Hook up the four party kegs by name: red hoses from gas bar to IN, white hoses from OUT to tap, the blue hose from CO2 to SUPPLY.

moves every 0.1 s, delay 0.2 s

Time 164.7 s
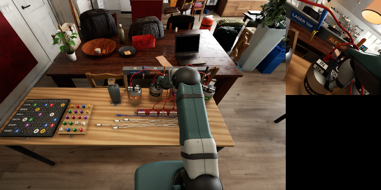C549 R530688438486596524514478597028t517520610i516582608m507544566e540580337

R500500496501500500500t500513496i503479494m500500499
R500501495503500500500t500514495
R500502495504500501500
R500503494504500501500t500516495i503478492m500500499
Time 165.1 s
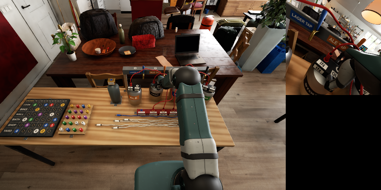C550 R530688438486595526514476596028t517519610i516581609m507544565e540580336

R500504494504500500500
R500504495504500500500t500517496i503477492m500501499
R500505496503500500500t500517495i504476491m500501499
R500505496502500500500
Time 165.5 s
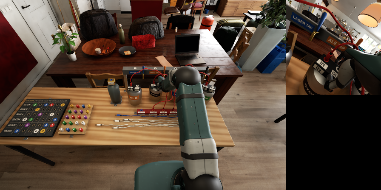C549 R530688437485593533515469594029t517520610i515582609m507545564e540580337

R500505496501500500500
hold
R500505498500500500500
hold
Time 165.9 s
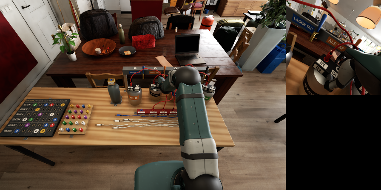C549 R530688437485592535515467593029t517519610i516582609m507545563e539580337

hold
R500501499498500500500
R500498499497500500500
R500498499496500500500
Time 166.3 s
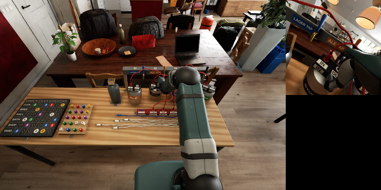C549 R530688437485593534515468593029t517519610i516581609m507545563e540580337

R500498499495500500500
R500499498493500500500
R500500498492500500500
R500501498491500500500
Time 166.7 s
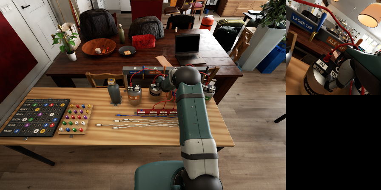C550 R530687437485595528515474595029t517519610i516581608m507545563e540579336

R500503497491500499500
R500504498491500499500
R500506498491500500500
R500507497492500500500t499520494i503478494m500500499
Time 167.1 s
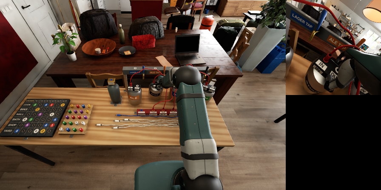C549 R530687437486597518515484598029t517518611i516579607m507545563e540579336

R500507496492500500500
R500508496
R499508497i503480496
hold
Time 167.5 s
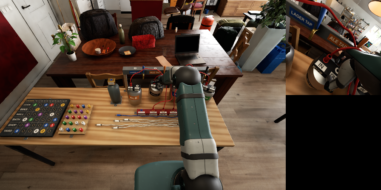C549 R531687437486598512515490598029t516517612i516579606m507545563e540579337

Rt501521492
R499507497
R500504498496500500500
R500501500
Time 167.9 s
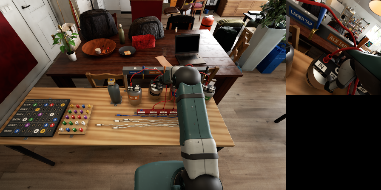C549 R531687437486598512515490598029t516517612i517579606m507545562e540579337

R500499500495500500500
R499499498494500500500
R499500497494500500500t501511493i502484494
R499499499495500500500t499482501i497515504m500499509
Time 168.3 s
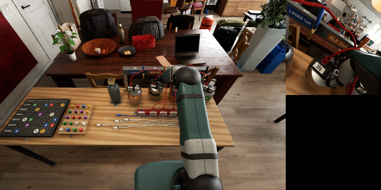C549 R531686437486599505515497599002t517536604i519562603m507545562e540580337

R500499500496500500500i497520505
Rt499483503i496522505
Ri499511501m500500505
R500501498499500500500i499502500
